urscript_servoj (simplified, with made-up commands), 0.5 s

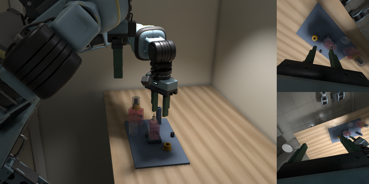R joints 160 44 -86 107 -52 110 -110, 393 -203 1156, 0 0 -100, 0 100 0, 110. L joints 136 6 -99 78 106 -86 107, 528 -23 939, 0 0 -100, -59 80 0, 41. Torso joints 346. Camera 407 -935 1379, 5 93 -38, 100 -5 0
right: servoj([2.8000, 0.7683, -1.5073, 1.8595, -0.9154, 1.9156, -1.9158])
right: rq_move(0)
left: servoj([2.3790, 0.1025, -1.7247, 1.3630, 1.8501, -1.5068, 1.8673])
left: rq_move(159)
set_torso([0.346])

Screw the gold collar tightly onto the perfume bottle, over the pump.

right: servoj([2.8010, 0.7680, -1.5068, 1.8589, -0.9147, 1.9160, -1.9154])
left: servoj([2.2915, -0.0484, -1.8309, 1.1524, 1.8363, -1.3990, 2.4502])
left: rq_move(148)
